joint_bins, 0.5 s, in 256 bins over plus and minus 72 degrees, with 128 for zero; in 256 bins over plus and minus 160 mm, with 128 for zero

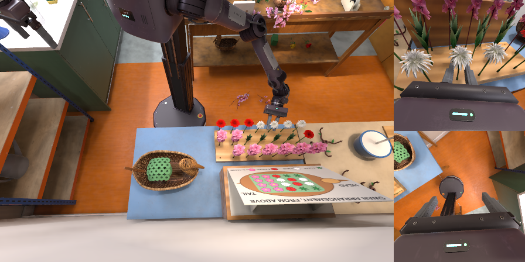R joints -17 146 48 112 -79 54 151, 400 -191 537, 0 -1 -100, 0 -100 1, 110. L joints -49 41 24 46 -4 56 46, 152 700 54, 90 13 -42, 14 -99 0, 24. Torso joints 920. Base. Camera 658 494 960, -34 -16 -92, -39 92 -2

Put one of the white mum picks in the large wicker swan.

128 128 128 128 128 128 128 255 128 128 128 128 128 128 128 0 128 128 128 128
